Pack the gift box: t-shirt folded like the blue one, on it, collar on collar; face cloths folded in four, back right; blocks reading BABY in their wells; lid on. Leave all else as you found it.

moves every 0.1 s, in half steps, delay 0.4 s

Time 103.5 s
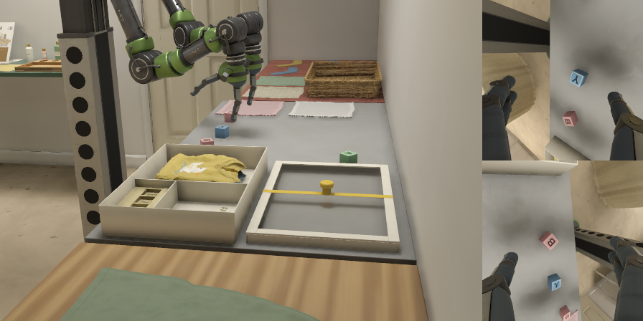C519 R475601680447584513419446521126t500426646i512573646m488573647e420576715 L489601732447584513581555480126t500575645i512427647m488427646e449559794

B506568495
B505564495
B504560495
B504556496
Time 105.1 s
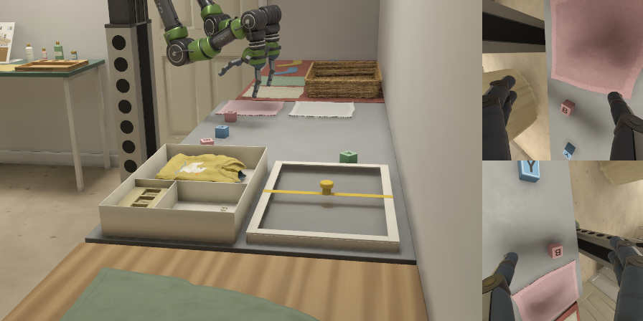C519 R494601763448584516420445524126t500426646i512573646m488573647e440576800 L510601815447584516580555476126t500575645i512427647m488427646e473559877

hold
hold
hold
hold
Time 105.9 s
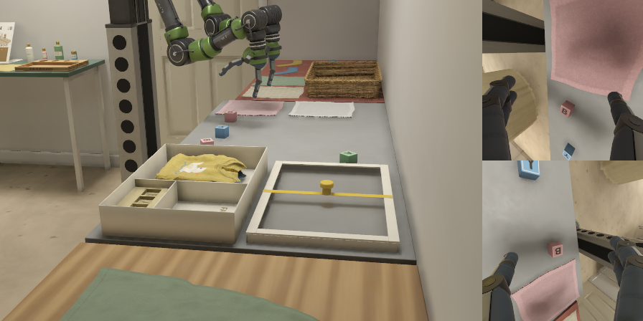C519 R495601763448584516420445524126t500426646i512573646m488573647e441576801 L511601815447584516580555476126t500575645i512427647m488427646e474559878

R501502541499494487500t500503500i500496500m500497500 L498504534497498488500t500497500i500503500m500504500
R503502545498492486500t500503501i500497501m500497501 L497504537496498486500t500496500i500504500m500504500
R503504545498492486500t500511503i500491502m500491502 L497504537496498486500i500503499m500503499
R502504543498492486500t500503499i500497499m500497499 L497504537496498486500t500497499i500503499m500504499
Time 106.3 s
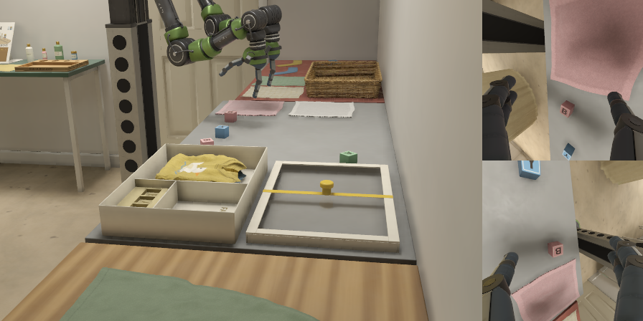C519 R495601764448584516419446524126t500427646i512572647m488572647e441576801 L511601816448584516580554476126t500574646i512428647m488428647e473559878

R502504543498492486500 L499504536498498486500t500496500i500504500m500504500
R503504545498492486500t500501497i500500498m500497498 L499504536496498486500t500496500i500505500m500505500
R503504545498492486500t500502499i500497499m500497499 L499504536496498486500t500496500i500505500m500505500
R503504545498492486500t500504500i500495500m500496500 L497504537496498486500t500496500i500505500m500505500
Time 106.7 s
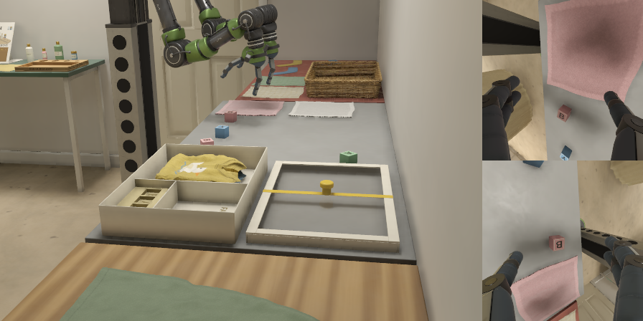C519 R496602770454588513415452521113t500435648i512565648m488565648e437578805 L511602821454588513584548476118t500569646i512433647m488433647e470564883

R503504545498492486500t500505500i500495500m500495500 L497504537498498486500t500496500i500505500m500505500
R503504545498492486500t500505500i500494500m500495500 L497504537498498486500t500496500i500505500m500505500
R503504545498492486500t500505500i500495500m500495500 L496506535498498486500t500496500i500505500m500505500
R503504545498494486500t500505500i500494500m500495500 L496504535496498486500t500493500i500505500m500505500
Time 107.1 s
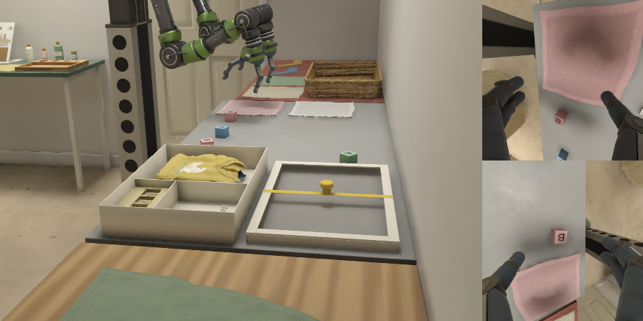C519 R496603776460591510410459518108t500437645i512562646m488562647e432579809 L511603826460591511588541476107t500564646i512439647m488439647e466568889

R503504545500494485500t500505500i500494500m500495500 L497504537496498486500t500496500i500505500m500505500
R503504545500494485500t500505500i500494500m500495500 L497504537496498486500t500496500i500505500m500505500
R503504545500492485500t500505500i500495500m500495500 L497504537496498486500t500496500i500505500m500505500
R502504543498492486500t500505500i500494500m500495500 L497506537496498486500t500492500i500505500m500505500
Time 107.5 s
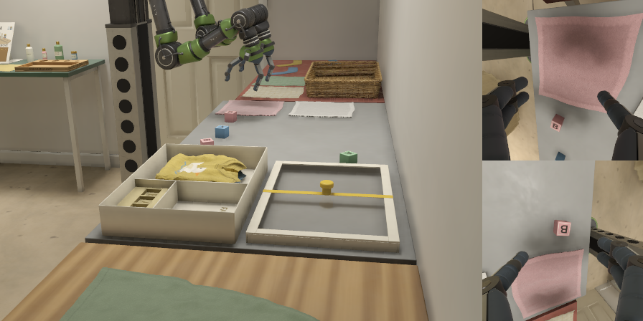C519 R497604783467594507407466514096t500443645i512556646m488556647e427581812 L511604831467594509591534476097t500559646i512445647m488445647e462572894

R502504543498492486500t500505500m500495500 L497506537496496486500t500496500i500505500m500505500
R502504543498492486500t500505500i500495500m500495500 L499504536498496486500t500496500i500505500m500505500
R502504543498492486500t500505500i500496500m500495500 L499504536498498486500t500496500i500505500m500505500
R503506545498492486500t500505500i500495500m500495500 L499504536498498486500i500505500m500505500
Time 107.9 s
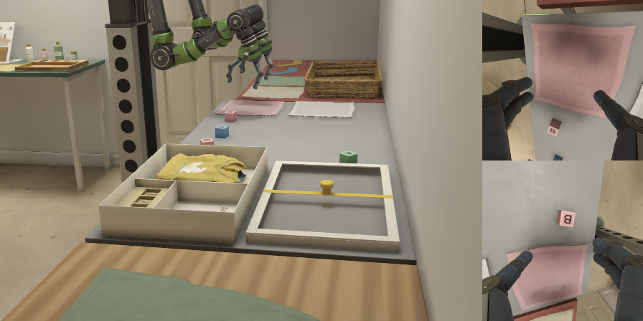C519 R498605790475597505404474511084t500449645i512549646m488550646e422581815 L511604836474596507594527477085t500553646i512450647m488451647e458575899

R502506543498492486500t500505500i500495500m500495500 L499506536496498486500t500496500i500505500m500505500
R502506543499492487500i500497500m500497500 L496506535496498486500t500496500i500505500m500505500
R502504543498492486500t500512499i500491500m500491500 L496506535496498486500t500496500i500505500m500505500
R503504545500492485500t500505500i500495500m500495500 L496504535496498486500t500495500i500505500m500505500
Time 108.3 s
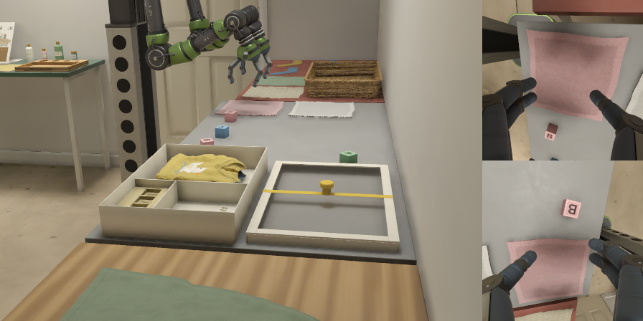C519 R499605795481598503402481508074t500454645i512544646m488545646e417582818 L511605841480598505595520478075t500548646i512456647m488456646e454578905

R503504545500492485500t500504500i500495500m500495500 L497504537496498486500t500495500i500505500m500505500
R502504543500492485500t500504500i500497500m500497500 L499504536498498486500t500495500i500505500m500505500
R502506543498492486500t500513498i500491499m500491499 L497506537498498486500t500495500i500505500m500505500
R502506539499492487500t500501500i500499500m500499500 L497506532498498486500t500495500
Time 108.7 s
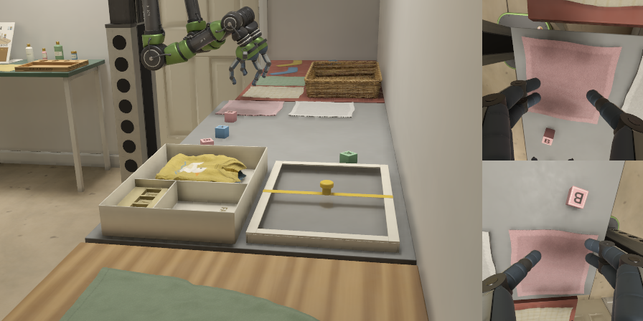C519 R500607802489599501401489503057t500463645i512537646m488538647e411582819 L511606847489599503597512479063t500543646i512462647m488462647e449580911

R502504528500494489500t500508498i500492499m500492499 L497504523498498490500t500495500
Rt500496501i500501500m500500501 Lt500494498i500504499m500504499
R499500507 Lt500498500i500501500m500501500
Ri500503501 Lm500499500
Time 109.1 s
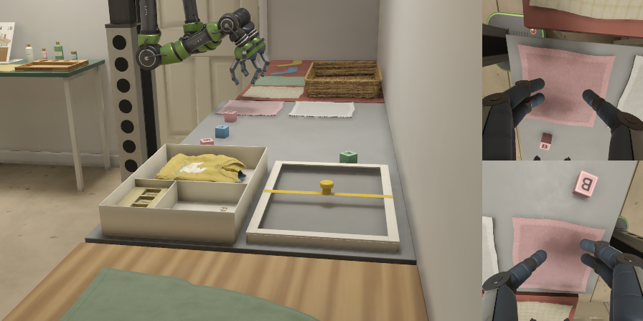C519 R501607809497600500400497499042t500471644i512530646m488532646e406582820 L511607852496600501598504480052t500537646i512467647m488468647e445581916

R499500503500500500500
Lm500499500
hold
R498508501e502510499 L497508503e498510501
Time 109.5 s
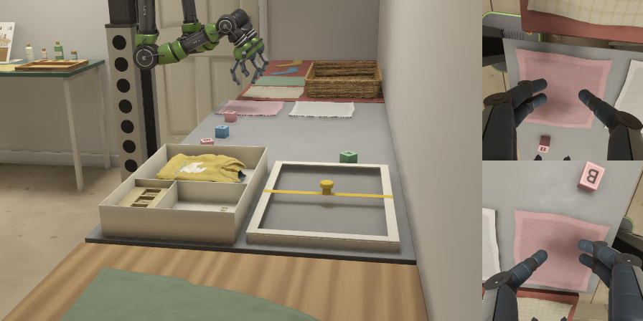C519 R501608812500600500400500497044t500469645i512530646m488531647e403582820 L511608854499600500598501480044t500532645i512470646m488470646e442582920

R498522501e502524499 L496522502e498524501
R498542501e500540500 L498542501e499540503
R498560501e498550501 L498560501e497550503
R498564501e498556501 L498564501e497556503
R498562501e498558501 L498564501e499558503
R498560501e500558500 L498560501e500558500
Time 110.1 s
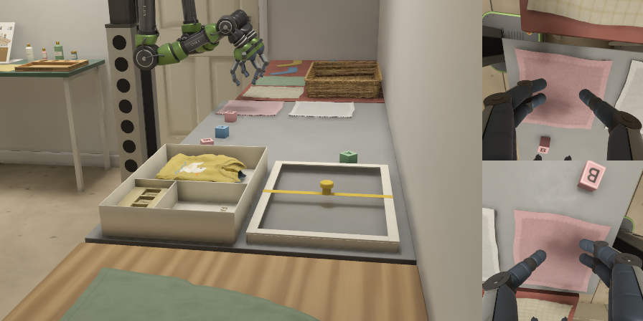C519 R501609812500600500400500497046t500468645i512531647m488531647e403583820 L511609854499600500598501480046t500532646i512469647m488469646e442583920

R498558501e500558500 L498556501e500558500
R498554501e502558499 L498554501e500558500
R498544501e506558499 L498544501e503558497
R498528501e506544499 L500528500e503544497
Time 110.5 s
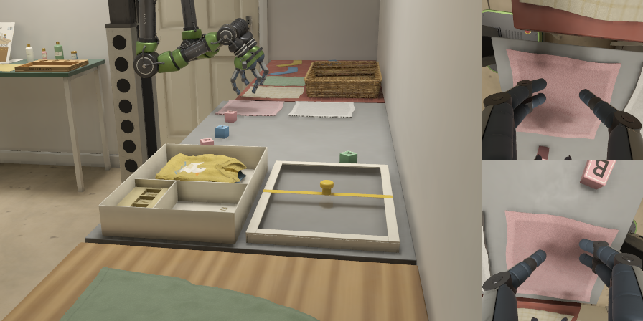C519 R501619812500600500400500497046t500468645i512531647m488531647e402591820 L511618854499600500598501480046t500532646i512469647m488469646e442591920

hold
hold
hold
hold
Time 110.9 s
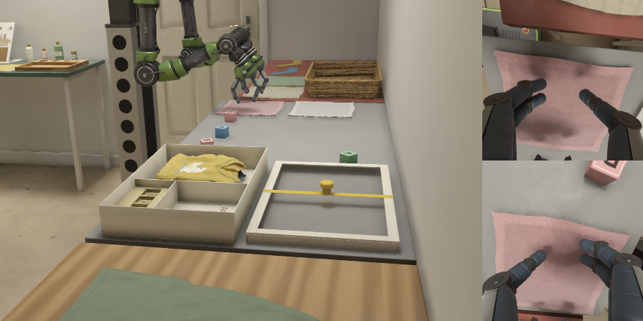C519 R501627812500600500400500497046t500468645i512531647m488531647e402600820 L511627854499600500598501480046t500532646i512469647m488469646e442600920

R498512501500496500500 L499514503
R498526501500492500500 L501526502
R500536500500490500500 L501536502
R500538500500488500500 L500538500
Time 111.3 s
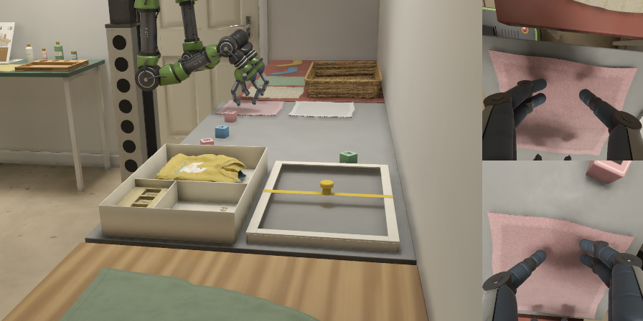C519 R501629812500600500400500497046t500468645i512531647m488531647e403603820 L511629854499600500598501480046t500532646i512469647m488469646e442603920

R500532500 L500532500
R498524501 L500526500
R498518501 L500518500
R499516503 L498516501
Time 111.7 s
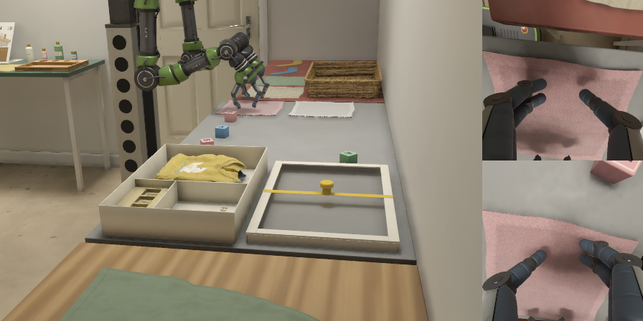C519 R501633812500600500400500493046t500468645i512531647m488531647e402603820 L511633854499600500598501480046t500532646i512469647m488469646e441603920

R499514503 L498514501
R498514501 L498512501
L498510501
R498510501
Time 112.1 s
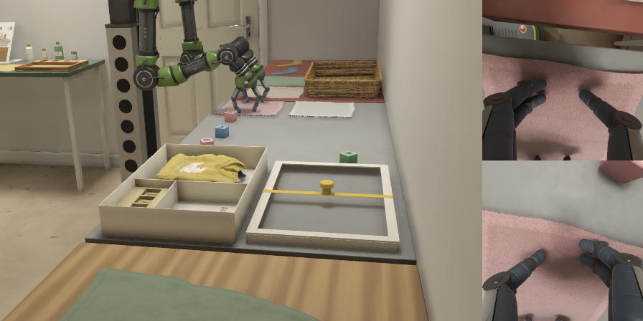C519 R501637811500600500401500490046t500468645i512531647m488531647e401603820 L512637854499600500598501480046t500532646i512469647m488469646e441603921

hold
Li500499500
Lt500500499
hold
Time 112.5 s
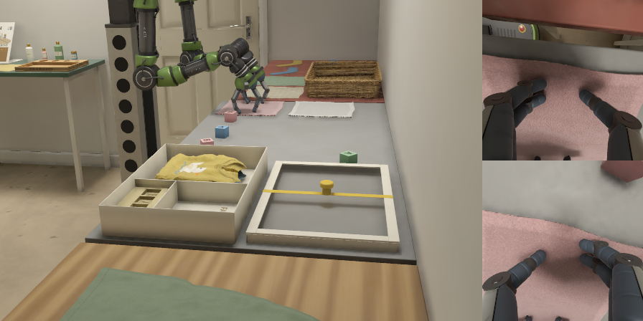C519 R501638812500600500401500490046t500468645i512531646m488531647e401603821 L512638854500600500598500480046t500532646i512469647m488469646e441603922

hold
Rt500506499i500496499m500495499 Lt500494500i500504500m500504500
Rt500511497i500491498m500491498 Lt500487498i500509499m500509499
Rt500515496i500488498m500488498 Lt500481495i500514497m500514497
Rt500514496i500488498m500488498 Lt500484495i500513497m500513497
Rt500509498i500492499 L499504503t500492499i500508499m500508499
Rt500502501i500497501m500496501 Lt500500502i500503501m500502501
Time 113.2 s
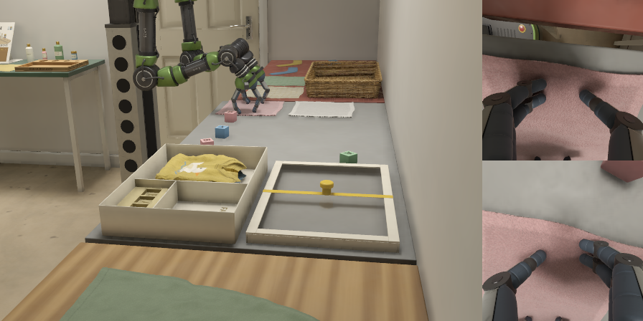C519 R501638812500600500401500490045t500469645i512531646m488531646e401603820 L511638854500600500598500480045t500532645i512470646m488469646e441603921

Rt500499502m500500501 Lt500503502i500500501
Rt500494503i500504502m500504502 Lt500507503i500496502m500496502
Rt500491503i500507502m500507502 Lt500510503i500492502m500492502
Rt500490503i500508503m500508503 Lt500510503i500491502m500491502
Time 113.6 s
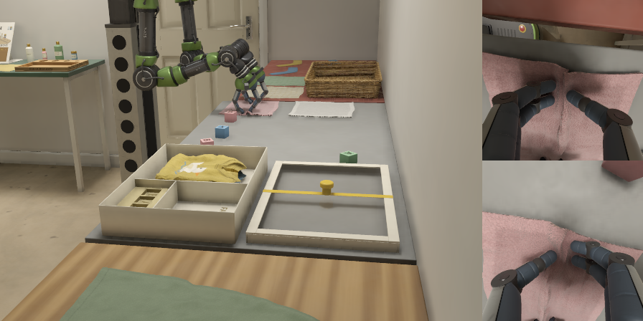C519 R501638812500600500401500490016t500485641i512518643m488518644e401603820 L511639854499600500598501480013t500513640i512483643m488483643e440603922

Rt500491502i500508502m500509502 Lt500510502i500491502m500492502
Rt500492502i500508502m500508502 Lt500508502i500493502m500493502
Rt500496501i500505502m500505502 Lt500505502i500496502m500497502
Rt500498501 Lt500499500i500500501m500500501
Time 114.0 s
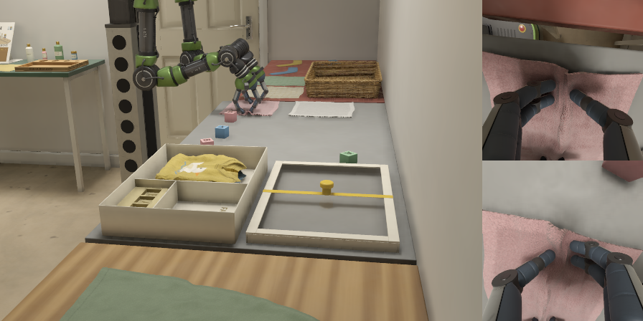C519 R502638812500600500401500490022t500480644i512519645m488519645e401603820 L512638854499600500598500480022t500520644i512481645m488480645e440603922

Rt500504499i500498500m500498500 Lt500493498i500504499m500504499
Rt500509498i500494499m500494499 Lt500488497i500508498m500508498
Rt500515495i500489497m500489497 Lt500485495i500511497m500511497
Rt500517494i500487496m500487496 Lt500487495i500511497m500511497
Rt500516493i500487496m500487496 Lt500489496i500510497m500510497
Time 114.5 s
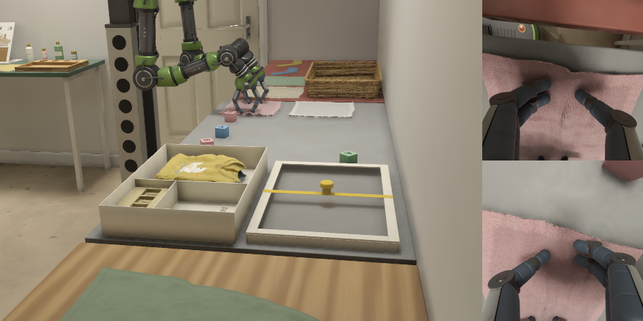C519 R502638812500600500401500490032t500474645i512523646m488523646e401603821 L512638854500600500598500480033t500526646i512476647m488476647e441603922

Rt500509497i500492498m500492498 Lt500496499i500505499m500505499
Rt500505499i500495500m500495500 Lt500498501i500503501m500503501
Lt500499501i500502501m500502501
Rt500507498i500494499m500493499 Lt500496500i500504500m500504500
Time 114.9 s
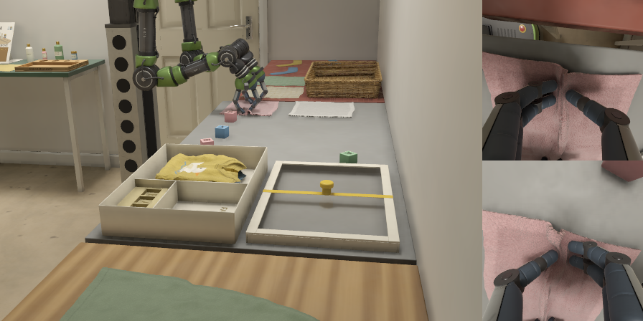C519 R501639812500600500401500490009t500488641i512514643m488514643e401603821 L511639854499600500598501480008t500511641i512486644m488486644e440603922

Rt500508497i500493498m500493498 Lt500494499i500505499m500505499
Rt500511496i500491497m500491497 Lt500493497i500506498m500507498
Rt500513494i500489496m500489496 Lt500492497i500507498
Rt500515493i500488496m500488495 Lt500490496i500509497m500509497
Rt500516492i500487495m500487495 Lt500486493i500512495m500512495
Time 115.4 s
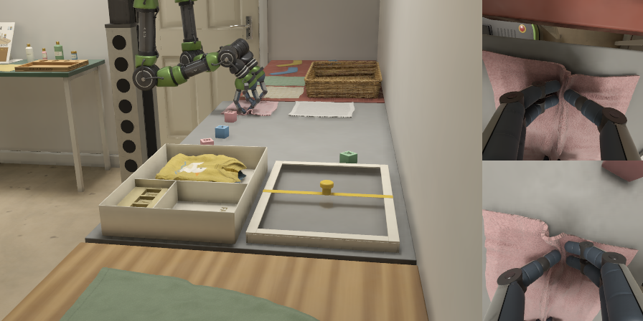C519 R501638812500600500401500490005t500489642i512511644m488511644e401603821 L511638854499600500598501480004t500510642i512488645m488488645e440603922

Rm500487495 Lt500484492i500514494m500514494
Rt500516492i500487495 Lt500483491i500515494m500515494
hold
hold
Lt500483491m500515494
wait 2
R500492500 L501492502i500515494
R500482500 L503480501
R503472501t500517492i500487495m500487495 L503470501
R503464501 L503464501t500482491
R503460501m500486494 L503462501
R504460498i500486494 L504460500i500515493
R510462498t500517491 L508460499m500515493
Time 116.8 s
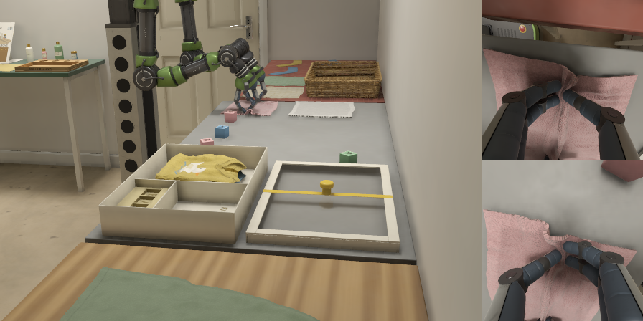C519 R502638812500600500401500490002t500490642i512509644m488510644e401603820 L512638854499600500598501480001t500509642i512490645m488490645e441603921

R514464496 L514462498
R518464496 L517464499
R518462496 L519464498
R518462496 L519464498
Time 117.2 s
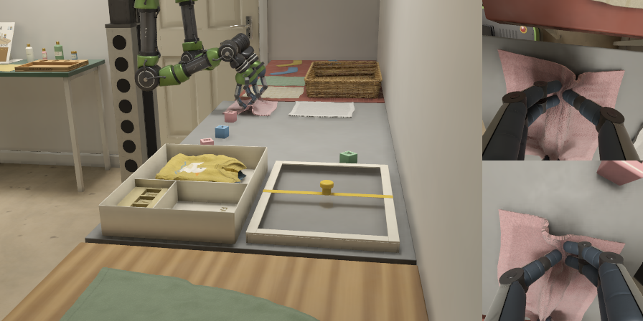C519 R502632812500600500401500490002t500490642i512509644m488510645e403603820 L512632854499600500598501480001t500508642i512490645m488490645e442603920

R518462496 L519464498
R518464496 L519464498
R520464495 L521464497
R520464495 L521464497
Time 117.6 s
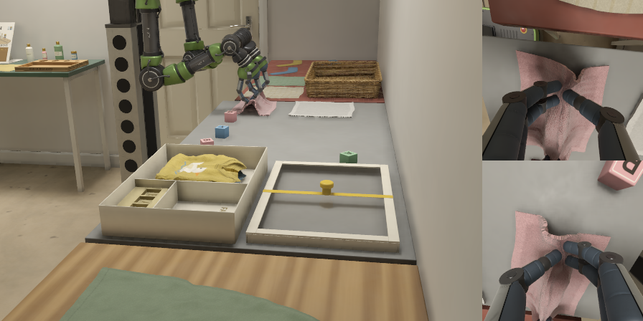C519 R505627811500600500401500490002t500490642i512509644m488510645e408603820 L515626854499600500598501480001t500508642i512490645m488490645e445602917

R520464495 L521464497
R524466496 L525466497
R531468495 L530466498
R534468493 L535468495
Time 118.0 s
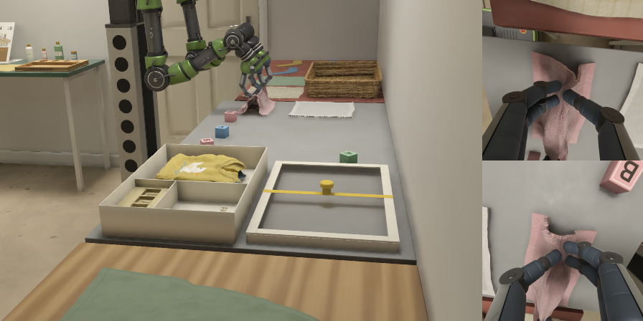C519 R508621810500600500401500490002t500490642i512509644m488510645e414603819 L518621853499600500598501480001t500508642i512490645m488490645e448602914

R538470492 L537470494
R538470492 L539470493
R538470492 L539470493
R536470492 L537470494
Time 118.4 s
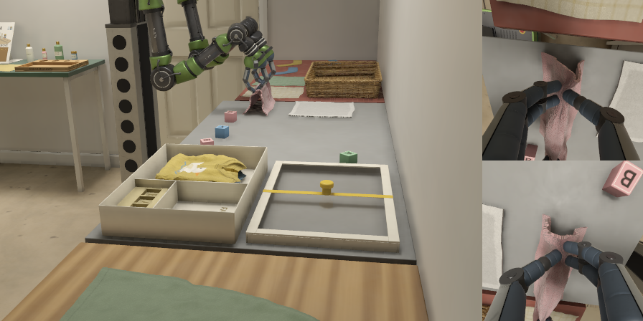C519 R511617809500600500401500490002t500490642i512509644m488510645e420603818 L521616852499600500598501480001t500508642i512490645m488490645e452600910

R534472493 L535472495
R526478495 L525478497
L515488500
hold
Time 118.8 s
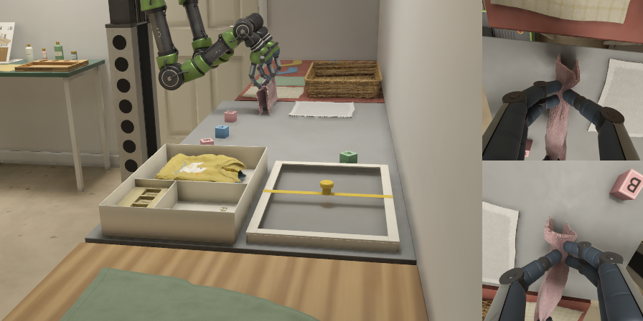C519 R517612808500600500401500490002t500490642i512509644m488510645e428602817 L527612851499600500598501480001t500508642i512490645m488490645e457599906

hold
hold
hold
hold
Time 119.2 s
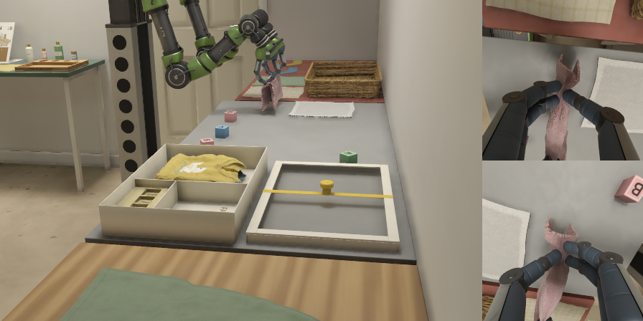C519 R523608807500600500401500490002t500490642i512509644m488510645e434601816 L533608850499600500598501480001t500508642i512490645m488490645e461597903

hold
hold
hold
hold
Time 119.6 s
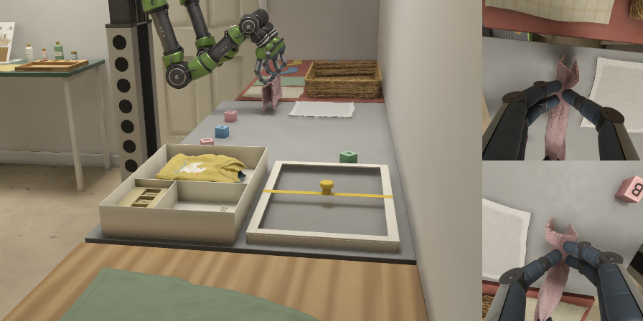C519 R523608807500600500401500490002t500490642i512509644m488510645e435600816 L533608850499600500598501480001t500508642i512490645m488490645e462597903

hold
hold
hold
hold
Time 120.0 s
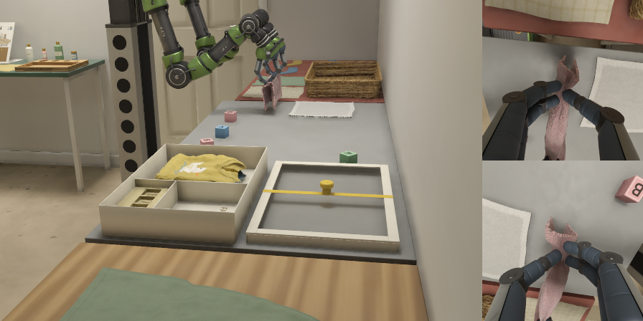C519 R523608807500600500401500490002t500490642i512509644m488510645e435600816 L533608850499600500598501480001t500508642i512490645m488490645e462597903

hold
hold
hold
hold
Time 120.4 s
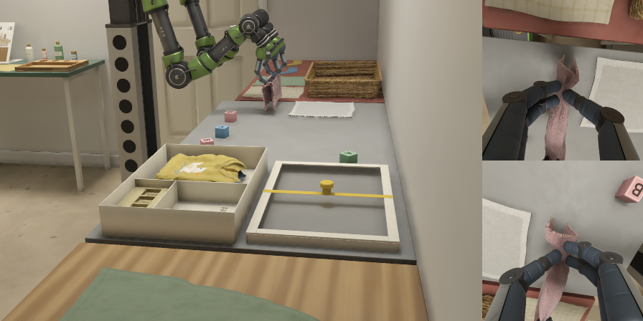C519 R523608807500600500401500490002t500490642i512509644m488510645e435600816 L533608850499600500598501480001t500508642i512490645m488490645e462597903

hold
hold
hold
hold
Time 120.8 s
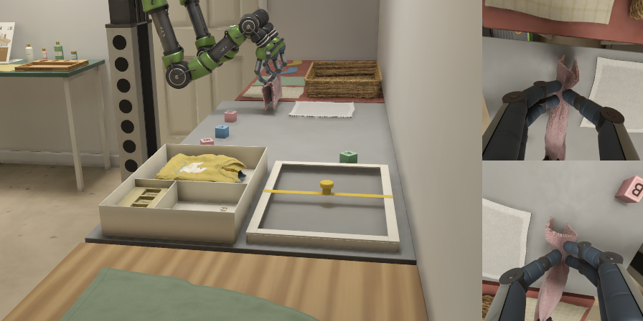C519 R523608807500600500401500490002t500490642i512509644m488510645e435600816 L533608850499600500598501480001t500508642i512490645m488490645e462597903

hold
hold
hold
hold
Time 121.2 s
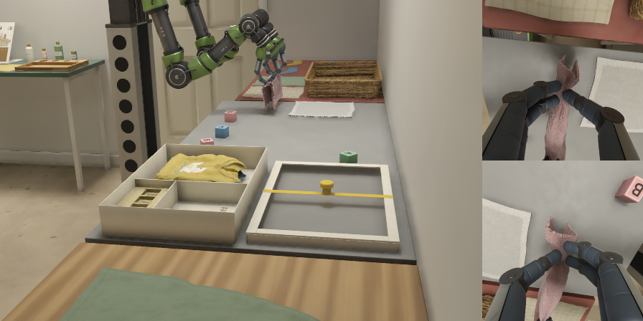C519 R523608807500600500401500490002t500490642i512509644m488510645e435600816 L533608850499600500598501480001t500508642i512490645m488490645e462597903

hold
hold
hold
hold
hold
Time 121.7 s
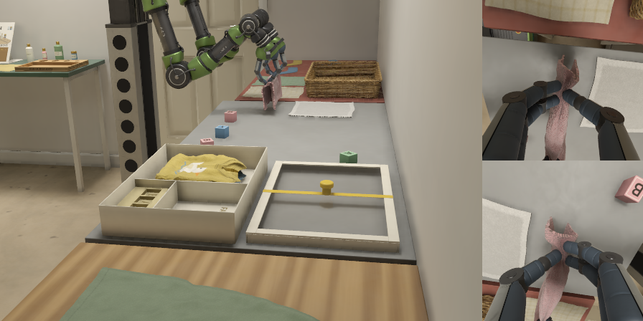C519 R523608807500600500401500490002t500490642i512509644m488510645e435600816 L533608850499600500598501480001t500508642i512490645m488490645e462597903

hold
hold
hold
hold
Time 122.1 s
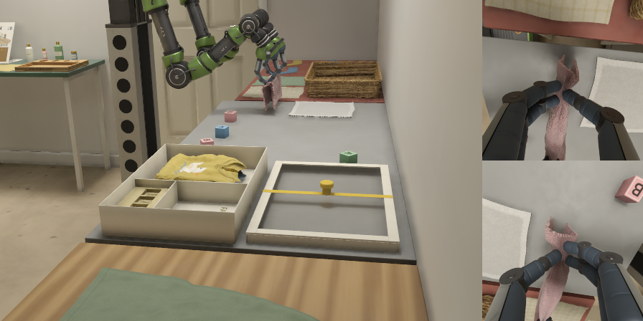C519 R523608807500600500401500490002t500490642i512509644m488510645e435600816 L533608850499600500598501480001t500508642i512490645m488490645e462597903

hold
R496506502 L496506502
R495516502 L495516502
R495522502 L493522503
R492526501 L490526502499500498500
R484524503498500496500 L484524503498500496500
R474524505499500494500 L475524507499500494500
R468522506498500490500 L468522508498500490500
R464522508498500490500 L465522509498500490500
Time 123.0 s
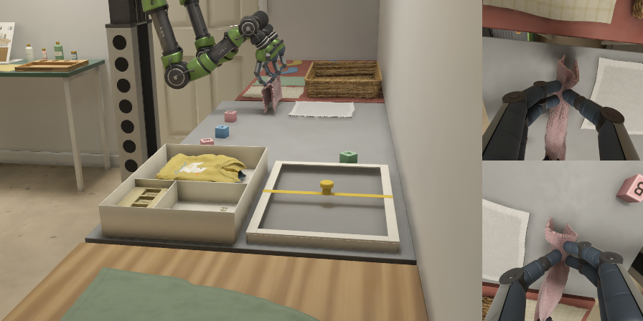C519 R523610807500600500401500490002t500490642i512509644m488510645e433601816 L533610850499600500598501480001t500508642i512490645m488490645e461597904

R464522508497500488500 L463522510497500488500
R464522508497500488500 L464522508498500490500
R464522508498500490500 L465522509498500490500
R464522508498500490500 L467522509498500490500
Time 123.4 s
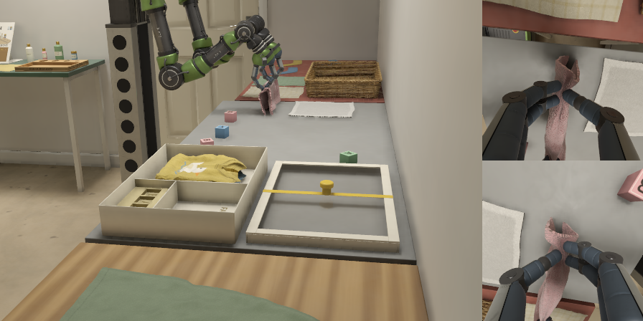C519 R519614808503600500401503490002t500490642i512509644m488510645e427602817 L529614851503600499598497480001t500508643i512490645m488490645e457599907

R464522508498500490500 L465522509498500490500
R466522507498500490500m500486494 L465522509498500490500
R466522507499500492500 L466522507498500490500
R466524507499500492500 L467524509499500492500
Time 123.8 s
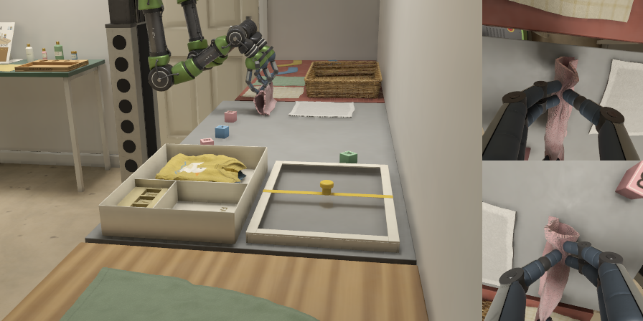C519 R514618809509600498401509490002t500490642i512509644m488509644e417603818 L524617852508600498598492480001t500509643i512490645m488490645e450601912

R466524507499500492500t500518491 L467524509499500492500
R466524507498500490500 L467522509499500492500
R466522507498500490500 L467522509498500490500
R466522507498500490500 L467522509498500490500
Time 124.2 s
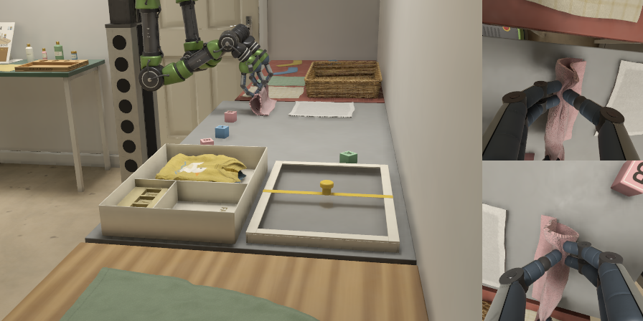C519 R509621810514599497401513490002t500490642i512509644m488509645e407603820 L519621853513599497597486480001t500509643i512490645m488490645e444603918

R466522507498500490500i500486494 L467522509498500490500
R468520506498500490500 L468522508499500492500
R469520505498500490500 L468520508498500490500
R469520505498500490500 L470520507498500490500
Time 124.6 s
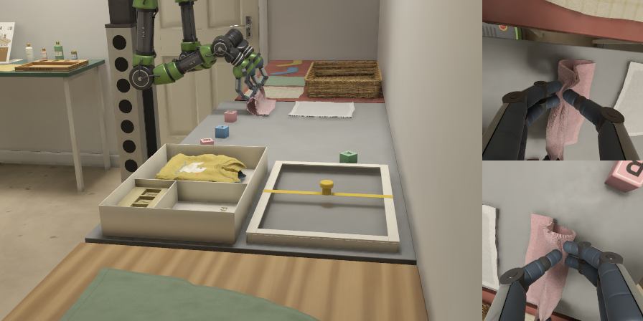C519 R504625811518598496402518490002t500490642i512509644m488509645e397602821 L514625854518598496596482480001t500509643i512490645m488490645e439603923

R469520505498500490500 L470520507498500490500
R468520508498500490500m500486494 L470520507498500490500
R470520507498500490500 L470520507498500490500
R470520507499500492500 L470520507498500490500
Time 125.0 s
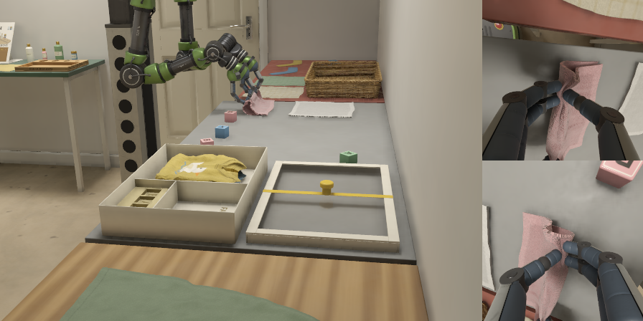C519 R500628812523597495403523489002t500490643i512509644m488509645e388600822 L510628855523597495595477481001t500509643i512490645m488490645e435603929

R468518506499500492500 L468518508499500492500
R466518507499500492500 L468518508499500492500
R466516507i500486494 L467518509499500494500
R468516506499500494500 L468516508499500494500
